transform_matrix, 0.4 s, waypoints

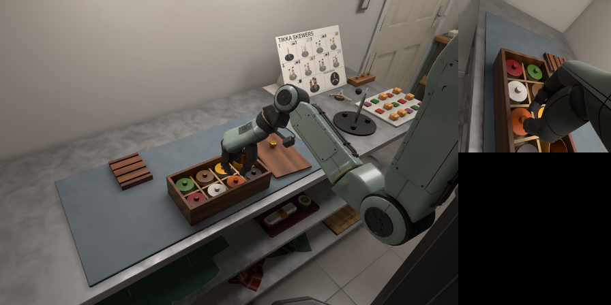R 432 -149 107, 0 0 -100, 94 34 0, 5, tips 20 39 148, 22 73 149, 8 53 78, -14 51 69. Base. Camera 255 468 704, 24 -73 -64, -93 -35 5
matrix: -0.342 0.940 0.002 0.432 0.940 0.342 -0.002 -0.149 -0.003 0.001 -1.000 0.107; gripper: 0.005; thumb: 0.020 0.039 0.148; index: 0.022 0.073 0.149; middle: 0.008 0.053 0.078; ring: -0.014 0.051 0.069
base: 0.000 0.000 0.000

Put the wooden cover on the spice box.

matrix: -0.331 0.944 0.002 0.432 0.944 0.331 0.001 -0.149 0.000 0.002 -1.000 0.112; gripper: 0.008; thumb: 0.019 0.037 0.148; index: 0.020 0.075 0.150; middle: 0.008 0.053 0.087; ring: -0.014 0.048 0.079
base: 0.000 0.000 0.001
